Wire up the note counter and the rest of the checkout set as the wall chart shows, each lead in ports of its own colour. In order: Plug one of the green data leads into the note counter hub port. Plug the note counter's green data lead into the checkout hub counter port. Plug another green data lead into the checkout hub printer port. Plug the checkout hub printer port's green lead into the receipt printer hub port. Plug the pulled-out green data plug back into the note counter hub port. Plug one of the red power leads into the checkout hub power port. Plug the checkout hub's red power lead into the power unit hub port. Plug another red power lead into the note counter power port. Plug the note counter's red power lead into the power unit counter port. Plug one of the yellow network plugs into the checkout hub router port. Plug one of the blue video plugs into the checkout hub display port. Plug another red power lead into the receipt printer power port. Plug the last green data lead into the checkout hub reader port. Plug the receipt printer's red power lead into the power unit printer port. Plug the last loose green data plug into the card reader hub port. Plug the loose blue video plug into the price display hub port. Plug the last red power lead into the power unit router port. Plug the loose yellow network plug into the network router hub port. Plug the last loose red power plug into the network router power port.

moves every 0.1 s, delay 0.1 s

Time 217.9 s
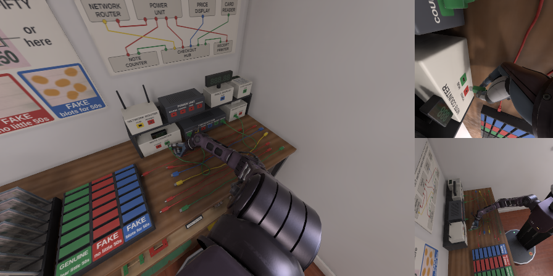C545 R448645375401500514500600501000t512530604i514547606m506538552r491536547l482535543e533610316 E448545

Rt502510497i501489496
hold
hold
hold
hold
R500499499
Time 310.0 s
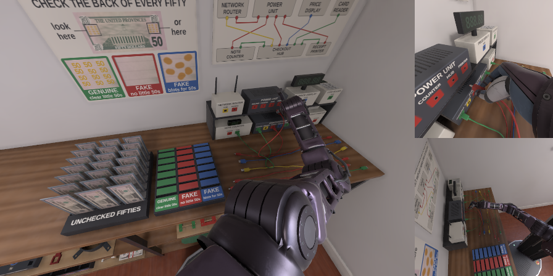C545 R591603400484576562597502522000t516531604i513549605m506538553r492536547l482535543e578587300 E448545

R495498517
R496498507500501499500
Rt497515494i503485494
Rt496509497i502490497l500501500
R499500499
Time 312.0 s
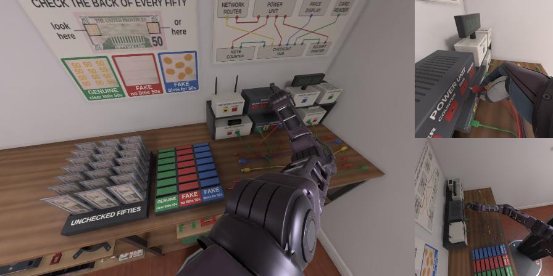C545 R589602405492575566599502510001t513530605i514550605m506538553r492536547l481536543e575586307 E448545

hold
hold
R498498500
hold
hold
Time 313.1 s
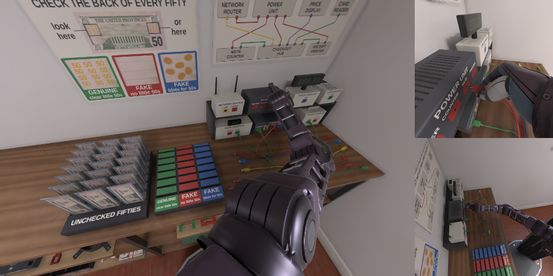C545 R588602406492575566599502511001t514530605i514550605m506538553r492536547l481536543e574585308 E448545

R498500503
R498499503
R498498502
R499498502
R499498502t501513496i502488496
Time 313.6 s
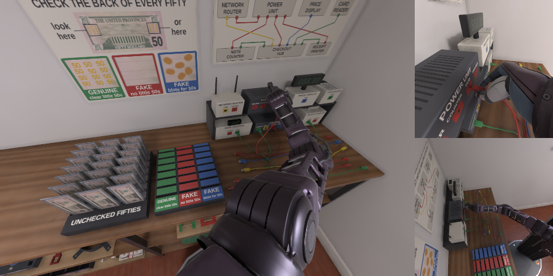C545 R588602408492575566599502510001t514530604i513550605m506538553r492536547l481536543e573584310 E448545

R498498502t501515495i502486495
Rt502517494i503484494
R497499502t503518493i503482493
R498499502500500500500t503520492i504479491
Rt503521491i504478490
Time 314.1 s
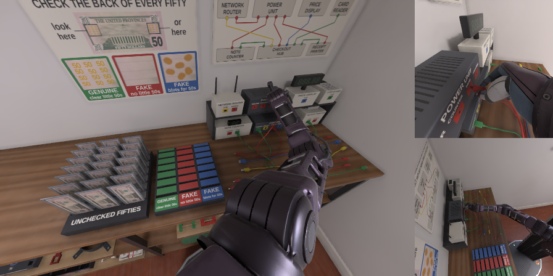C545 R588602408492575566599502510000t513531604i513550605m506538553r492536547l481536543e573584310 E448545

hold
R497500502t504521491
R498500500
R498499498t504520492i503479491
R499498496e504499496
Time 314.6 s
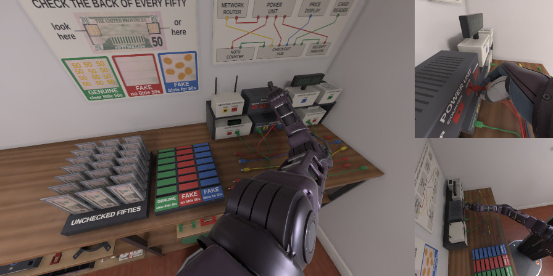C545 R588602408492575566599502510000t514531604i514550605m506538553r492536547l481536543e573584310 E448545

R500498494
R500499493500499500500t501517493i502482493
R501500493499496499500t500511496i501489496
R501500494498493498500t500508497i502491497
R501500494498493498500
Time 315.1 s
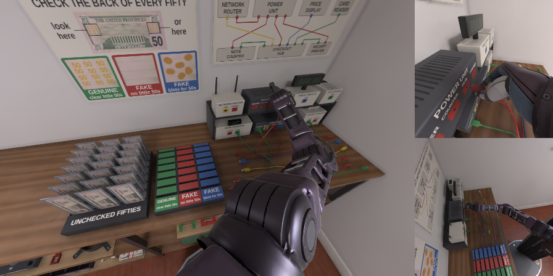C545 R589601405489576564599501516001t515531605i513550605m506538553r492536547l481536543e575585306 E448545

R501500495499494499500t499509497
hold
R499499499
hold
hold
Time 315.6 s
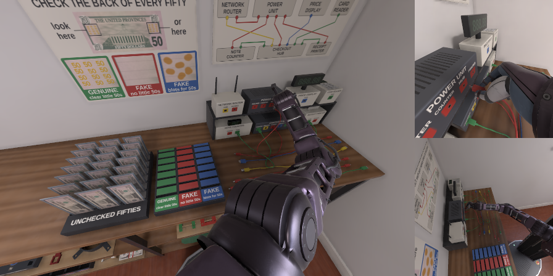C545 R589601404487576563598500521001t515530605i514550605m506538553r492536547l481536543e576585305 E448545

hold
R498500502500498499500
R498501504501496499500
R497501506
R498500505
R498499505
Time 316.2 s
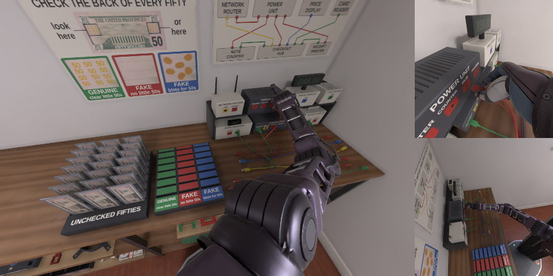C545 R589602406485576563597499524001t515530605i514550605m506538553r492536547l481536543e576585306 E448545

R497499504
R497499503
R498500502500501501500
R498500502499502502500
R498499502499502502500
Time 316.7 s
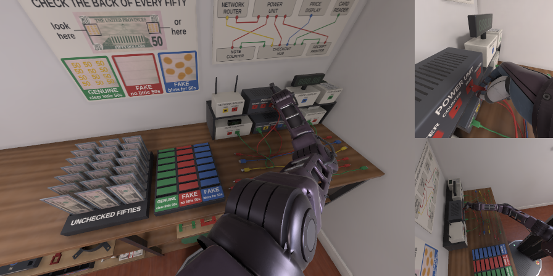C545 R588602408485576563597501523001t514530604i514550605m506538553r492536547l481536543e575584308 E448545

R497499502500502502500t502510497i501489496
R497499502500502501500t502512496i501487495
Rt503514495i502485494
Rt503517494i503484494
Rt503519493i503482493
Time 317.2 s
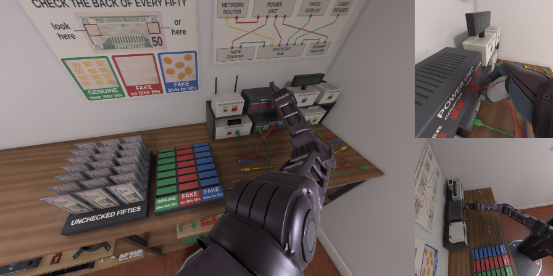C545 R588602408485576563598503520001t513530604i513550605m506538553r492536547l481536543e574583309 E448545

Rt504521491i504480491
Rt504520492
hold
R498500499
R499499496
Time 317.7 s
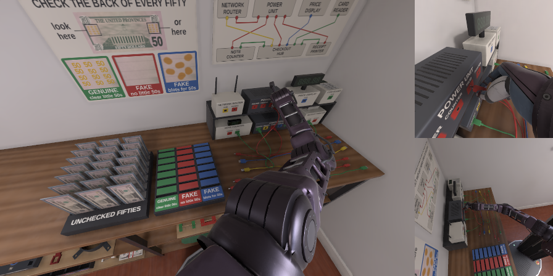C545 R588602408485576563598503520000t514531604i513550605m506538553r492536547l481536543e574584309 E448545

R500499495500500500500
R501499493t501515494i503485494
R501499491500500499500t499509497i501491497
R501499490500500497500t499508497
R500499493500500497500
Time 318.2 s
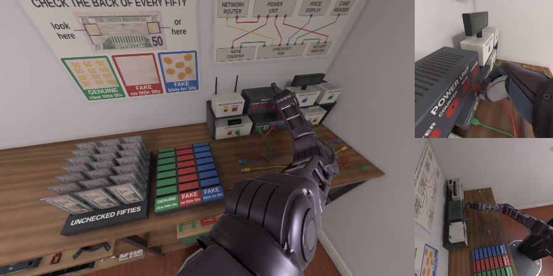C545 R589602404486576563598501520001t515530605i513550605m506538553r492536547l481536543e576585305 E448545

hold
R499500499
hold
hold
R499499500499499500500
R499499501498497499500
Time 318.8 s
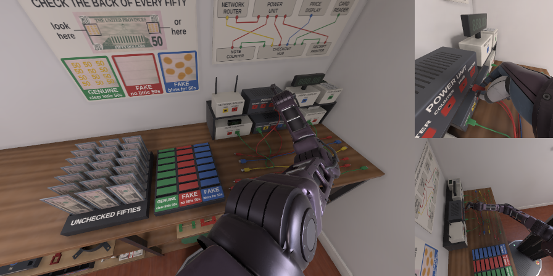C545 R589602404487577562598500521001t515530604i513550605m506538553r492536547l481536543e576586305 E448545

R498499502497495499500
R498499502496495499500e502490504
hold
R499499500499499500500t498509497
hold
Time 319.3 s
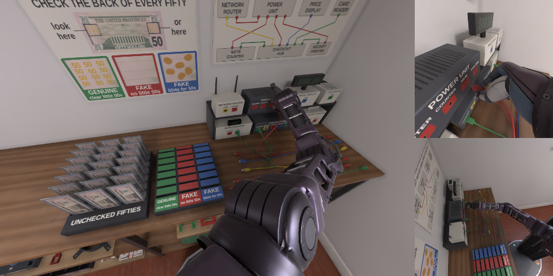C545 R589602405484580558596500527001t515530604i513550605m506538553r492536547l481536543e577583306 E448545

hold
hold
hold
hold
hold
hold
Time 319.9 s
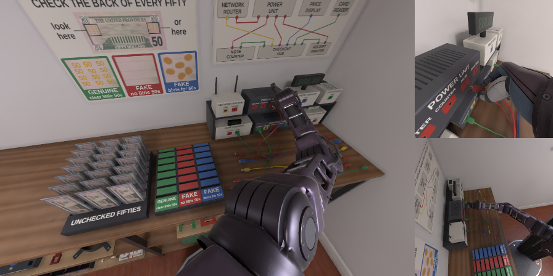C545 R589602405484580558596500527001t514530604i513550605m506538553r492536547l481536543e577583306 E448545

R500499502
R501499504
R500499505
R498499505
R497499504
R497499504
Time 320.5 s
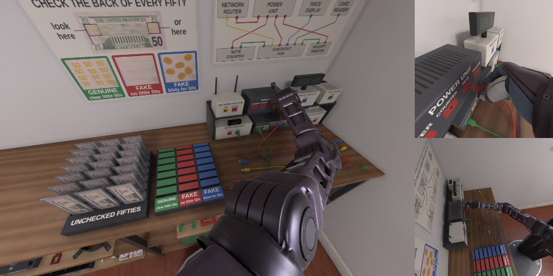C545 R589602407484580558596500527001t513530604i513550605m506538553r492536547l481536543e575582308 E448545

R498499503
R498499502500502501500
R497500501499503502500
R497500501499503502500
R497500501500502501500
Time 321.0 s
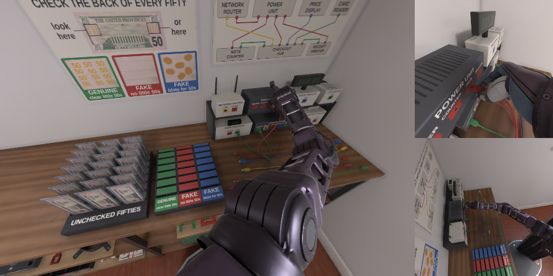C545 R589602408484580557597502524001t513530604i513550605m506538553r492536547l481536543e574580310 E448545

R497499501500502501500t501511497i502488496
Rt502513496i503486495
Rt502515495i503484494
Rt502517493i503482492
Rt502519492i503480491
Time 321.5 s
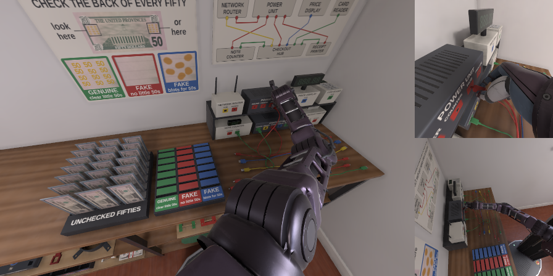C545 R588602409484580558598504521001t513531604i514550605m506538553r492536547l481536543e574580311 E448545

Rt503523489i505476488
R496500501t504529485i506471484
R495501502t504529485
R495501503i507470483
R495500504
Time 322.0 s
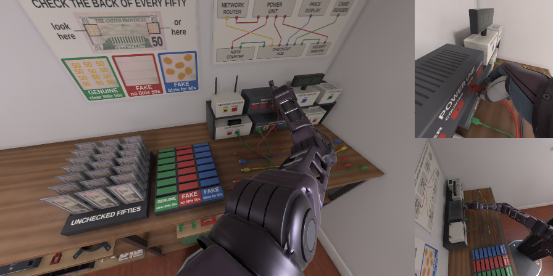C545 R588603409484580558598504521000t514532604i513550605m506538553r492536547l481536543e573580312 E448545

R494499506
R494499506
R495500507
R495500507
hold
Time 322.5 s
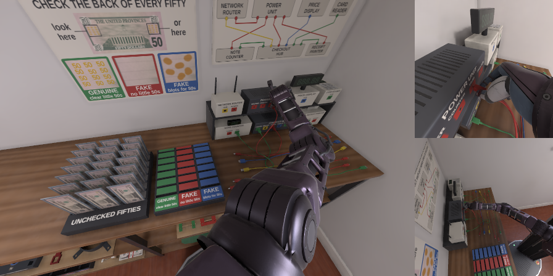C545 R587603411485580558598504521000t513532604i513550605m506538553r492536547l481536543e572579314 E448545

hold
R495500504
hold
hold
hold
